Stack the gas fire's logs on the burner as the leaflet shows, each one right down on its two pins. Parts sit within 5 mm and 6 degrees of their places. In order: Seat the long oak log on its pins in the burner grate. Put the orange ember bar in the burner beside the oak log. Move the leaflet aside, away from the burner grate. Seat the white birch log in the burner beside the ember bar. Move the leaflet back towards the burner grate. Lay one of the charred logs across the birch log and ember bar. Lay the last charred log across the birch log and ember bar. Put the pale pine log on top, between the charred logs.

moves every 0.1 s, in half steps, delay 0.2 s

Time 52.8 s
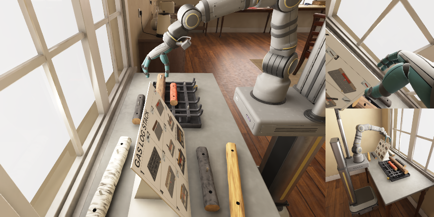C534 R494570408500600500400500502057t512504605i517573605m503574605e596509423

B511556499
B509548500
B507539500
B505529500
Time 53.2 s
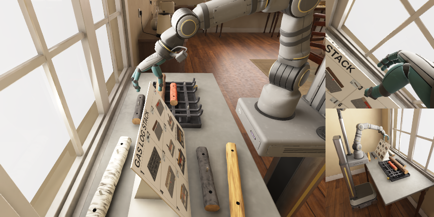C534 R488570382500600500400500503057t512504605i517573605m503574605e591509397

B503517500
hold
hold
hold
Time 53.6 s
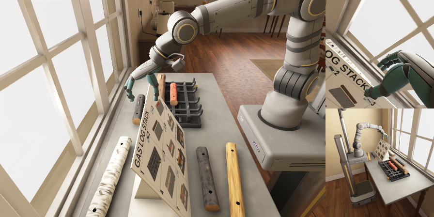C534 R486570369501600500400501503057t512504605i517573605m503574605e588509384

hold
hold
hold
hold
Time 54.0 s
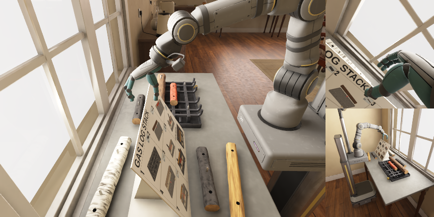C534 R486570370500600500400500503057t512504605i517573605m503574605e588509385

R501498502
hold
R501504502
R501510502
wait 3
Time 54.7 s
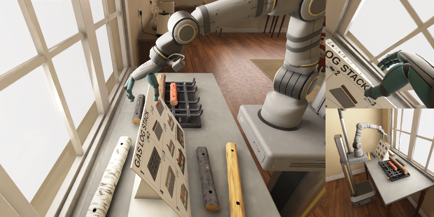C534 R486571370500600500400500503057t512504605i517573605m503574605e588509385

R499500502
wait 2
R480516501501502487500t501504500i500496500m500495500
R468534502500502475500
R473554501498502463500t500504500i500496500m500495500
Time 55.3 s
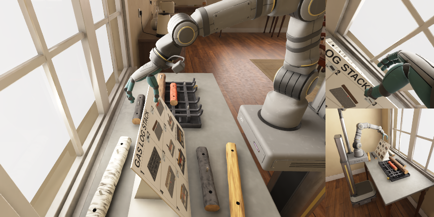C534 R486571370501600500400501503057t512504605i517573605m503573605e588509384

R496560501498500461500t500506500i500494500m500493500
R515554502499500471500t500510500i500489500m500489500
R521544503t500511500i500490500m500495500
R517532502t500509500i500494500m500495500
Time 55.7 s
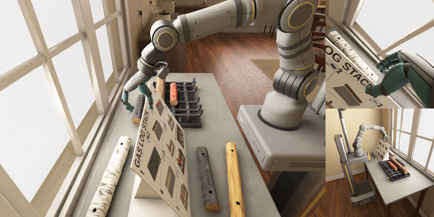C534 R483579370520598499402520504044t513510605i517567605m503566605e578514381

R513520501t500504500i500497500m500497500
R506510500i500497500m500498500
Rt500506498i500495499m500497499
Rt500501500i501500500m500499500
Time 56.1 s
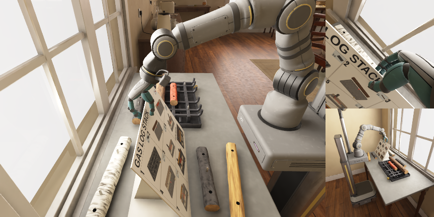C534 R486585370524597499403524504027t513520605i517558606m503559605e577515381

Rt500502500i501497500m500497500
Rt500503500i500496500m500496500
Rt500504500i500495500m500495500
Rt500504500i500495500m500495500
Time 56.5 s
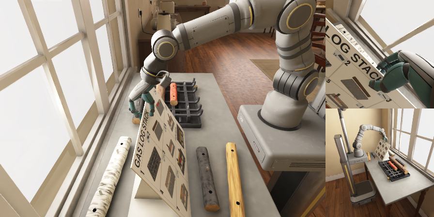C534 R486585370523597499403523504021t513522604i518555605m503557605e577515381

Rt500503500i500495500m500495500
Rt500504500i500495500m500495500
Rt500504500i500495500m500495500
Rt500504500i500495500m500495500
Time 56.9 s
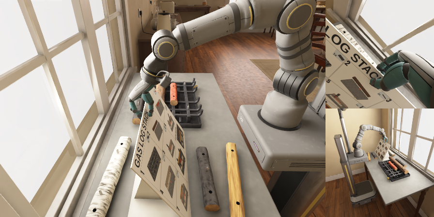C534 R486585370523597499403523504011t513527604i518549605m503550605e577515381

Rt500504500i500495500m500495500
Rt500504500m500495500
Rt500502500i500498499m500498500
Rt500504499i499495498m500499499
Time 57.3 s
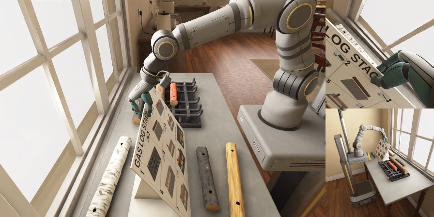C534 R486585370523597499403523504002t513531605i518545606m503545606e577515381

Rt501509497i499493497m501499498
Rt501512495i499493497m501498498
Rt501513495
R509496502t501512496
R519490501i500495498
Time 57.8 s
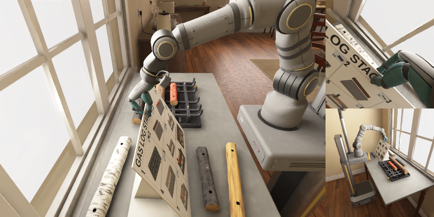C534 R486585370524597500403524504000t513530605i517542605m504543604e577515381

R533484501
R546478500
R558476499
R564474499
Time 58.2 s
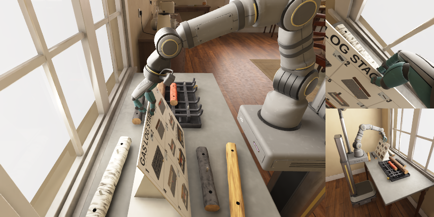C534 R491583370524597499403524504000t513530604i518542605m504543604e581512382

R566474499
R560476500
R543478499499502498500
R522478496499506498500
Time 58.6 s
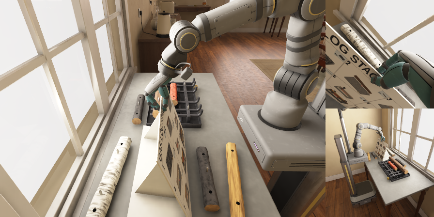C534 R501579369523597499403523504000t513530604i518541605m504543604e590508386

R507478486
R498478476500504500500
R497482459t502512496i499497498
R498486445
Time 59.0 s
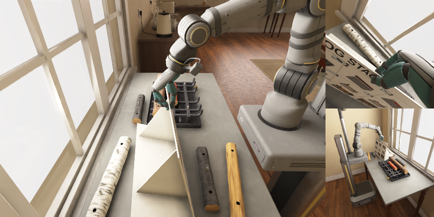C534 R504576368524597499403524506000t512530604i518541605m504543604e593507387

R497490428
R498494416
R498496401
R498498393
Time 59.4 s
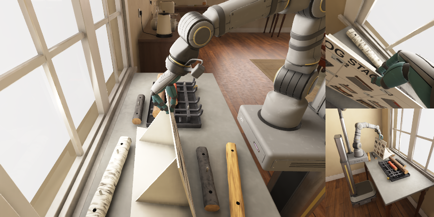C534 R504574359524597499403524506000t512531604i517541605m504544604e592507385

R496498393
R498500399
R497502412
R499506426
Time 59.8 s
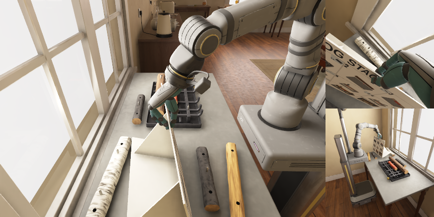C534 R503574341524597499403524506000t512531604i517541605m504544604e588510378

R498508440t504512496i500498499m500497499
R500510454
R499510471
R498510484
